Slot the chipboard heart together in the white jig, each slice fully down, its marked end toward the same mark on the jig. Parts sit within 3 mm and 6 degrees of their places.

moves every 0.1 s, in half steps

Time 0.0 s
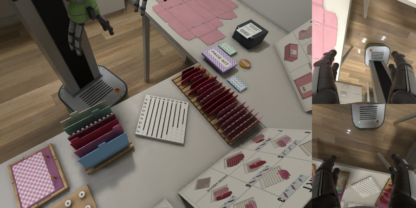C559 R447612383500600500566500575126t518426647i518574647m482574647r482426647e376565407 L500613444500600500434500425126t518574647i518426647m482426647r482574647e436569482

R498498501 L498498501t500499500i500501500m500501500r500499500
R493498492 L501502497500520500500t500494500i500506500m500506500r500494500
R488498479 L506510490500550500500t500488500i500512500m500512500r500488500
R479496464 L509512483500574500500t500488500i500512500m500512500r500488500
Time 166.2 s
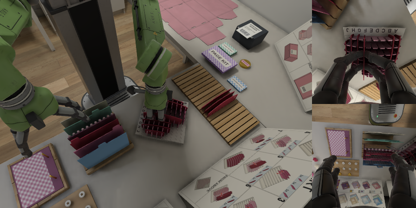C559 R442606293500600500579500562126t518426647i518574647m482574647r482426647e416558364 L508644324509599494521504598000t518505645i518494646m482495646r482506645e492564403

L500510503t500471480r500458466
L500510503
L500510503
L500508503
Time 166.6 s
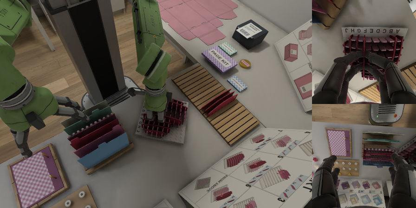C559 R442606293500600500579500562126t518426647i518574647m482574647r482426647e416558364 L508646324509599494521504598000t518505645i518494646m482495646r482506646e492564402

L500504503
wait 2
Lt500477486i500535475m500535475r500466477
L500496503t500492496i500514494m500513494r500487494
Lt500501500i500500501m500500501r500500501
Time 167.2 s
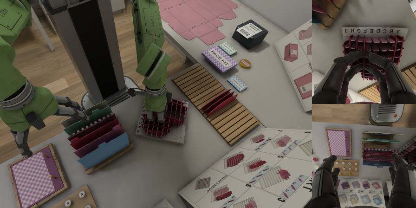C559 R442606293500600500579500562126t518426647i518574647m482574647r482426647e416558364 L508646324509599494521504598000t518507646i518494646m482494646r482507646e492565402

L500496503t500501500i500499500m500499500r500501500
L500496503t500501499i500498499m500499499r500501499
L500494503t500501499i500498499m500499499r500501499
L500492503t500505499i500494499m500494499r500505499
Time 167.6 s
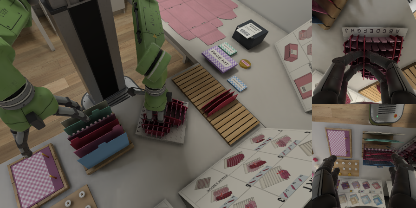C559 R442606293500600500579500562126t518426647i518574647m482574647r482426647e416558364 L508645324509599494521504598002t518509645i518491646m482491646r482509646e492564402

L500490503t500506501i500494500m500493500r500506500
L500486503
L504480505500502500500t500500502i500501501m500501501r500500501
L516476510500510500500t500498499i500505498m500506498r500495498
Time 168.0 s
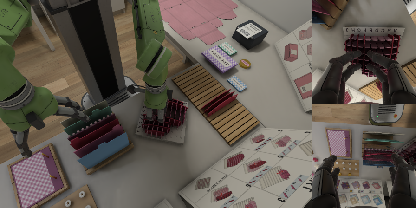C559 R442606293500600500579500562126t518426647i518574647m482574647r482426647e416558364 L508642324509599494523504597011t518514647i518487646m482487647r482513646e492564403

L533474517500520500500t500487494i500521491m500522491r500479491
L552478527503538500500t500499500i500501500m500501500r500499500
L568482534504556499500t500491497i500512495m500512495r500488495
L575488536503570497500t500504503i500493504m500495503r500505503
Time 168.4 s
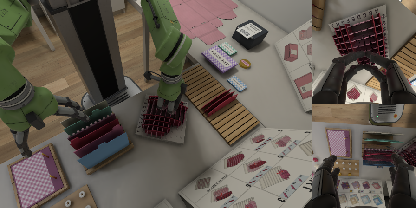C559 R442606293500600500579500562126t518426647i518574647m482574647r482426647e416558364 L518638329507599493547503588000t518509645i518494644m482493645r482507644e496564408

L575492536503576497500t500499500i500501500m500502499r500498500
L572492536503580497500t500503502i500494503m500495502r500505502
L568492534502582496500r500503501
L563496533502582496500
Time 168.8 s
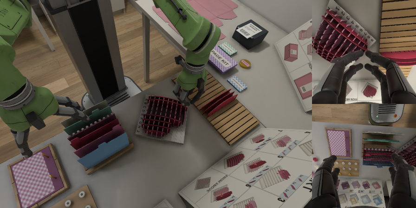C559 R442606293500600500579500562126t518426647i518574647m482574647r482426647e416558364 L536637337504599491592500540004t518511647i518490646m482490646r482510646e501566413

L561498532500580494500
L563498531500580494500
L564502532500580494500
L567502532499582496500
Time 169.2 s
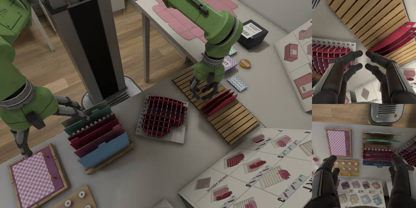C559 R442606293500600500579500562126t518426647i518574647m482574647r482426647e416558364 L550637343501599489598497481005t518511647i518489647m482489646r482511646e506568415

L568504534498582494500
L572506536498580494500
L576508537498578494500
L574514534497568497500
